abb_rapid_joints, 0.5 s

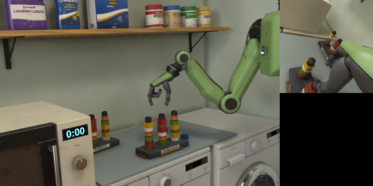R joints 23 -3 119 -103 1, 540 -131 235, 4 5 -100, 100 1 4, 32, tips 15 14 124, 15 79 125, 6 43 74, -10 41 66. Torso joints 824. Base. Camera 585 1206 508, 3 -99 -17, -100 -2 -5
MoveAbsJ [23.4,-3.0,119.1,-103.2,0.5], vmax, fine, tool0;
g_MoveTo 32.0;
Set_thumb [15.0,14.4,124.4];
Set_index [15.1,79.3,125.3];
Set_middle [6.0,43.4,74.3];
Set_ring [-10.3,40.6,66.3];
Set_torso [824.2];
Set_base [0.0,0.0,0.0];

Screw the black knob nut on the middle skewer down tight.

MoveAbsJ [31.0,-6.9,119.2,-101.8,1.1], vmax, fine, tool0;
g_MoveTo 32.1;
Set_thumb [15.6,14.3,124.3];
Set_index [15.2,79.5,125.4];
Set_middle [6.0,43.4,74.4];
Set_ring [-10.3,40.6,66.4];
